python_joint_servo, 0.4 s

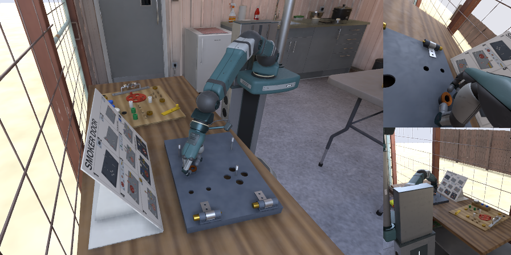R joints 51 63 54 26 0, 549 -588 35, 0 0 -100, 63 -78 0, 17, tips 17 24 107, 17 69 108, 6 43 69. Torso joints 630. Base. Camera 1108 -793 581, -80 28 -53, 33 94 1
arm.servo_j([0.896, 1.103, 0.946, 0.451, -0.001])
arm.gripper.move(0.017)
arm.move_thumb(0.017, 0.024, 0.107)
arm.move_index(0.017, 0.069, 0.108)
arm.move_middle(0.006, 0.043, 0.069)
torso.move(0.630)
base.move(0.000, 0.000, 0.000)

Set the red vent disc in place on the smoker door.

arm.servo_j([0.896, 1.094, 0.947, 0.459, -0.001])
arm.move_index(0.016, 0.069, 0.108)
arm.move_middle(0.006, 0.044, 0.074)
